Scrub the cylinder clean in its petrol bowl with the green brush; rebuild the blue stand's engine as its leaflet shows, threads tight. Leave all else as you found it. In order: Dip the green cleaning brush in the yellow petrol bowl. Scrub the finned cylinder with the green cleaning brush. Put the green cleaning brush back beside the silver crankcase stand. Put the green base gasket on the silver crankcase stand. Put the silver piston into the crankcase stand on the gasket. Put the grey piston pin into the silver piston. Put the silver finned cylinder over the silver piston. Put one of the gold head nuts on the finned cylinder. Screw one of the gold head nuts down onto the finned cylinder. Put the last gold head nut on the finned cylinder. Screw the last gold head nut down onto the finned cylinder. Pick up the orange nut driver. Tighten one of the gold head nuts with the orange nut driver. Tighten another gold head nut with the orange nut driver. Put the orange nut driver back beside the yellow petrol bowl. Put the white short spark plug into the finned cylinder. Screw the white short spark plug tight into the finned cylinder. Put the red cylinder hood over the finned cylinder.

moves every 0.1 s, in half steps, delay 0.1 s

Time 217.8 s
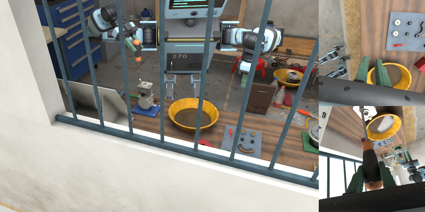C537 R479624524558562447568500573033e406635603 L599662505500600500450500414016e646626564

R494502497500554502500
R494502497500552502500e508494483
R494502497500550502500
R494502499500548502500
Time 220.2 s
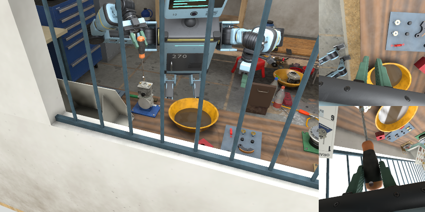C537 R484619522542562434584500554033e411632595 L599662505500600500450500414016e646626564

R533496492500436500500
R529498493500440500500
R524510495498452498500
R516522498498464498500
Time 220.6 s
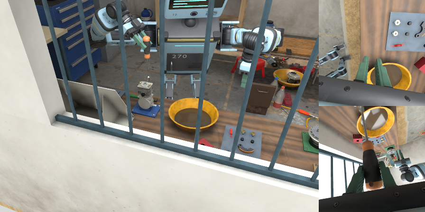C537 R491620520569562462549500587033e415636586 L599662505500600500450500414016e646626564

R508518499500480500500
hold
hold
hold
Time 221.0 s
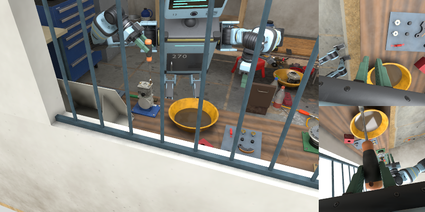C537 R492622520572562468541500591033e416638585 L599662505500600500450500414016e646626564

R508498501501506508500
R518498500500510514500
R518502500499508512500
R510506501501504508500
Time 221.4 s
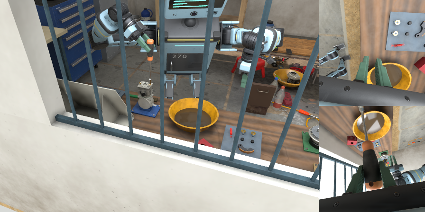C537 R495622520565567465545503589033e418635583 L599662505500600500450500414016e646626564

R502510502
R500510500
R498508500
R500502500
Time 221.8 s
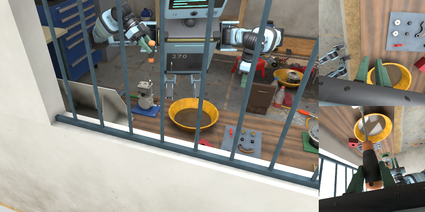C537 R496624520564568465545503589033e418635583 L599662505500600500450500414016e646626564

hold
hold
R500506500e497494506
R500508500e495500507
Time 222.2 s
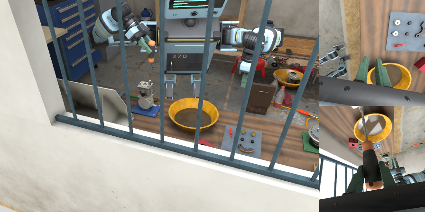C537 R496624520564568465545504589033e418635584 L599662505500600500450500414016e646626564

Re496506502
R500510498
hold
hold
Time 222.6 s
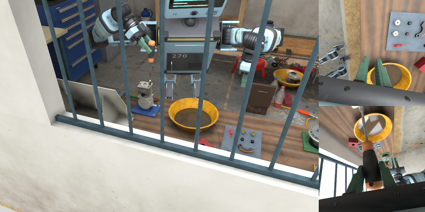C537 R495624520564568464545504589033e417635584 L599662505500600500450500414016e646626564

R504504498502482500500
R508502499504464500500
R510500499504464500500
R508500499502476498500
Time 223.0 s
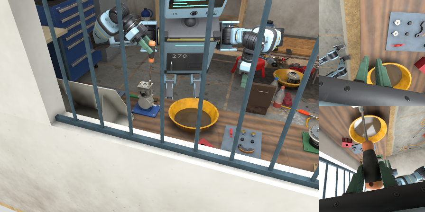C537 R496624520568569476531502595033e420635581 L599662505500600500450500414016e646626564

R504500502500488496500
R502500502500496496500
R498500500
R496500500
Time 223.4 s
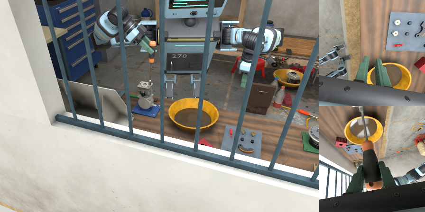C537 R496624520570569482523502597033e422636579 L599662505500600500450500414016e646626564

R492498501
R492498501
R490500501
R490500503
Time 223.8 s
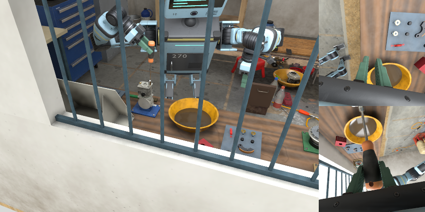C537 R495624520572568482523501597033e421636579 L599662505500600500450500414016e646626564

R492500499500496504500
R492502497502492502500
R490502497500496500500
R486502502500500496500
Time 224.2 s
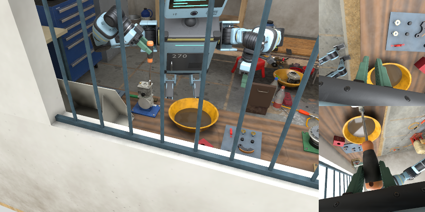C537 R494624520573566485520500598033e421637579 L599662505500600500450500414016e646626564

R484500502497508494500
R486502502498512496500
R492504501500506498500
R498504500500498500500
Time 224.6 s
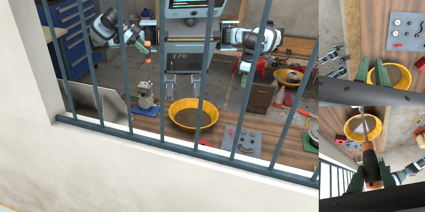C537 R491624521576562481525500597033e418639582 L599662505500600500450500414016e646626564

R502504498
hold
R502504500500498500500
hold
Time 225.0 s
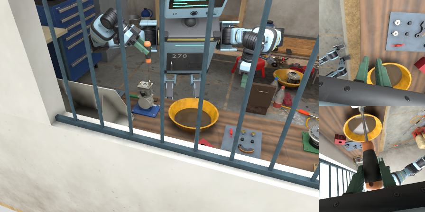C537 R491624520576562482523500597033e418640582 L599662505500600500450500414016e646626564

hold
R502504500500490500500
R502506500500484500500
R502506498500492500500
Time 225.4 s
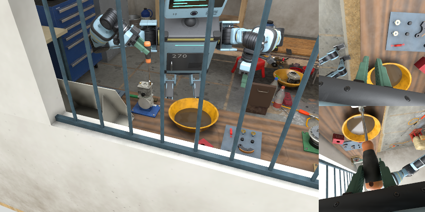C537 R491625521577562487517500599033e419640581 L599662505500600500450500414016e646626564

R500506498500506500500
R500506498500516500500
R502506498500518500500e484494522
R502506498500508502500
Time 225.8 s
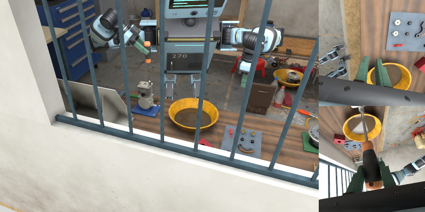C537 R491624521576562480525500597033e417639583 L599662505500600500450500414016e646626564

R502506498502496500500
R502506498502492500500
R502506500500496500500
hold
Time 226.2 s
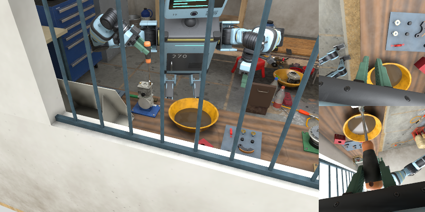C537 R491625520576562482523500597033e417639583 L599662505500600500450500414016e646626564

hold
R502504498500510502500
R502504496500522502500
R500504498500534500500
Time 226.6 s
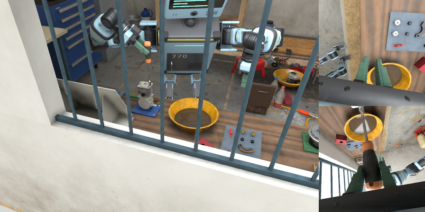C537 R491624520575562476530500595033e416639584 L599662505500600500450500414016e646626564

R498504496500542500500
R498504496500548502500
R498504496500552502500
R498504496500554502500
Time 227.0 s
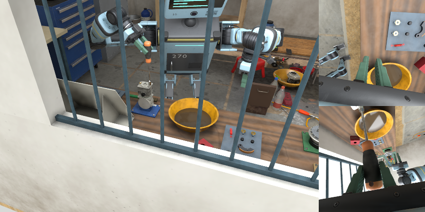C537 R491624520565562457555500583033e413638589 L599662505500600500450500414016e646626564

R498504496500554500500
R496504496500554500500
R496504496502554500500
R496504496500552500500
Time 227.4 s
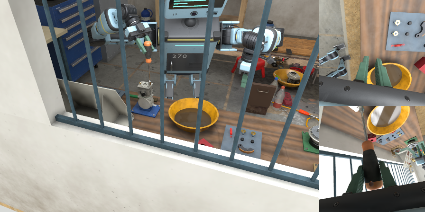C537 R491624520543562434584500554033e413634591 L599662505500600500450500414016e646626564

R496502496500552500500e517468488
R496502498500548500500
R496502498500546500500
R496502498500542500500
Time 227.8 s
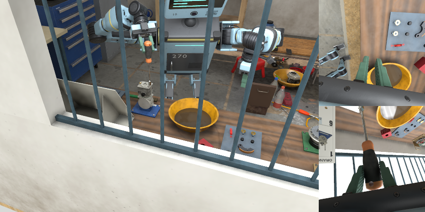C537 R491625520522562425596500529033e415629590 L599662505500600500450500414016e646626564

R498502500500538500500
R498502500500532500500
R498502500500526500500
R498502500500518500500
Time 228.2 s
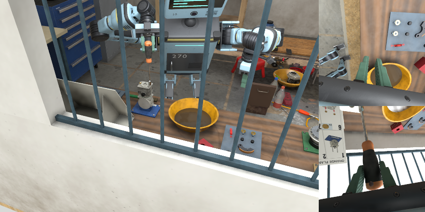C537 R490625520505562422600500506034e421624585 L599662505500600500450500414016e646626564

hold
hold
hold
R498500500500494500500
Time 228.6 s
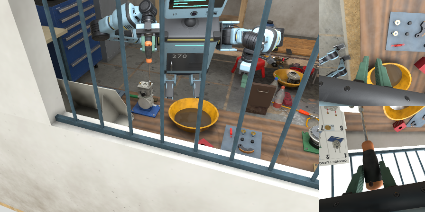C537 R490625520503562421600500504033e421623585 L599662505500600500450500414016e646626564

R498496498500484500500
R500484500500486502500
R500468500500494502500
R502456502e510476501
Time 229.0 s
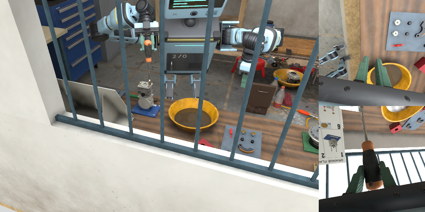C537 R490623520509562422599500511033e420625586 L599662505500600500450500414016e646626564

R502456502e510474503
R500472500
hold
hold
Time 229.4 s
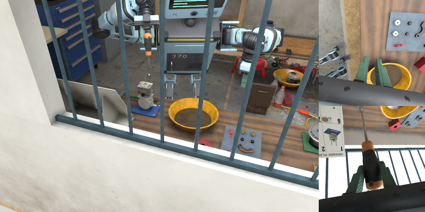C537 R490615520509562422599500512033e422620586 L599662505500600500450500414016e646626564

hold
B501501500
B507503500
B517508501
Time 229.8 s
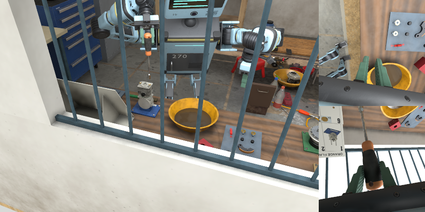C537 R491615520509562422599500512033e422620585 L599662504500600499450500414016e646626563

B530514501
B541519501
B549523502
B554526503
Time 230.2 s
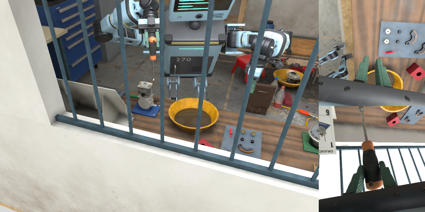C537 R499615502509562422599500512033e430620568 L608662488500600500450500413016e655626547

B555526502
B554526502
B550524502
B544521502
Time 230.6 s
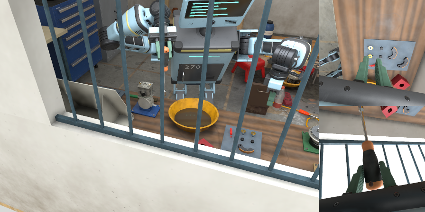C537 R512616478510562422599500513033e442620543 L620662464500600500451500413016e667626524

B535516501
B523511501
B510505500
hold
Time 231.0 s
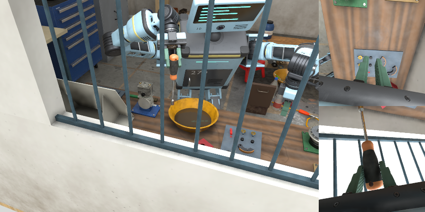C537 R518616466510562423599500513033e448620532 L626663453500600500451500413016e672626514

hold
hold
hold
hold
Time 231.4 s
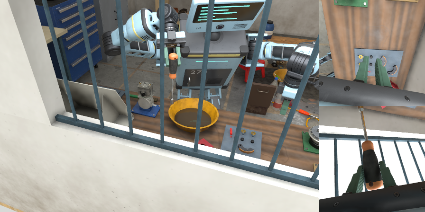C537 R517615468510562422599500513033e447620532 L625662454500600500451500413016e672626513

hold
hold
R502520498508494501500
R505544495519488504500
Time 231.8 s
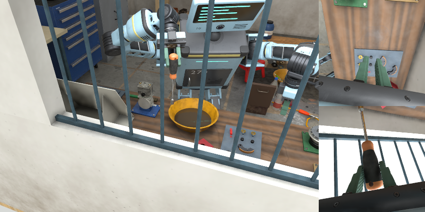C537 R517617467511564424599500515033e448621532 L626662454500600500451500413016e672626513

R509570491531480506500
R511588491541474507500
R511604491548470511500
R511610489548466516500e522524465
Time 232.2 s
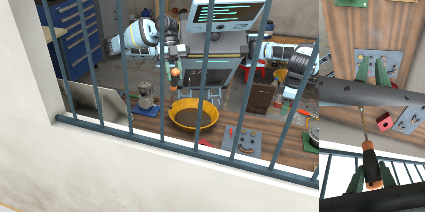C537 R519636465518584448595500532033e449627527 L626662453500600500451500413016e672626513

R511614489549466520500
R509612491549466522500
R505610489547466525500
R503606488543466527500
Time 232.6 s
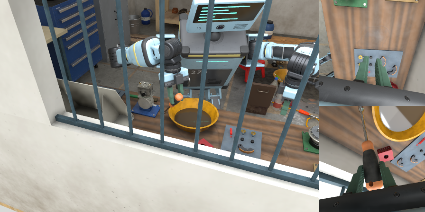C537 R521658463511598481585500553033e455631519 L626662453500600500451500413016e672626513

R505604487542468531500e569516450
R505606489540468534500e581494452
R503604488538466536500e590490457
R500600484535466538500e604498458
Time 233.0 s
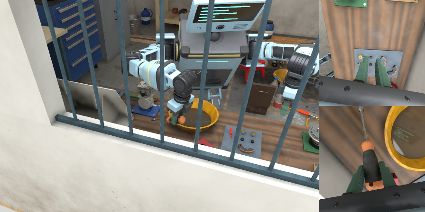C537 R521685460483597516566500575033e476634506 L626662453500600500451500413016e672626513

R500600484531468541500e616510460
R500594482527470539500e619530464
R500572486519478528500e588538478
R499552492510486517500
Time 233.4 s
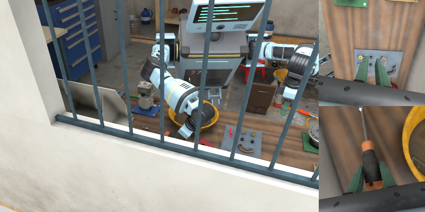C537 R521703456455585527550499587033e495637500 L626662453500600500451500413016e672627513

R498542496503492510500
R500532498
R502518500500500502500
hold
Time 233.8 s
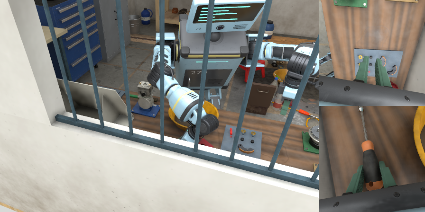C537 R520709455447581527546501589033e503643498 L626662454500600500451500413016e672627513

hold
R502512500502500498522
hold
hold
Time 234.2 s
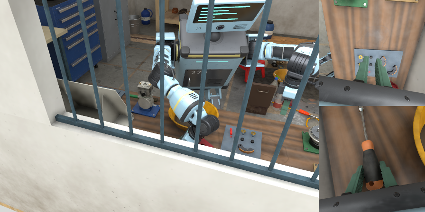C537 R521710455447580528546500589042e504644498 L626662454500600500451500413016e672627513

hold
hold
hold
hold
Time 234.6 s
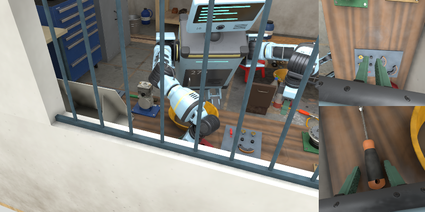C537 R521710456447580528546500589054e504644498 L626662454500600500451500413016e672627513

R494486497
R492460499
R491444513
R489442529
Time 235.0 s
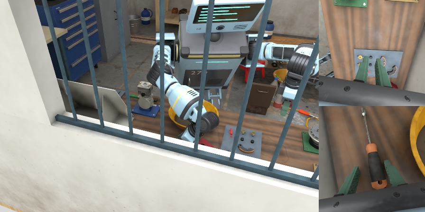C537 R520704456447581527546500589055e502641498 L626662453500600500451500413016e672627513

R487438530e466446516
R490430521e480436520
R495410511500500500500e494434521
R498394502
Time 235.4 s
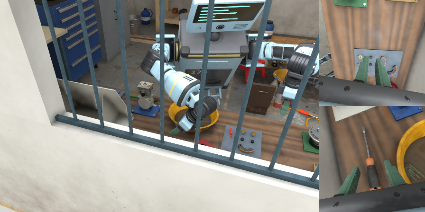C537 R517690461448581527546500589055e496630502 L626662453500600500451500413016e672626513

R500390500
R500402500
R502424500
R502450500
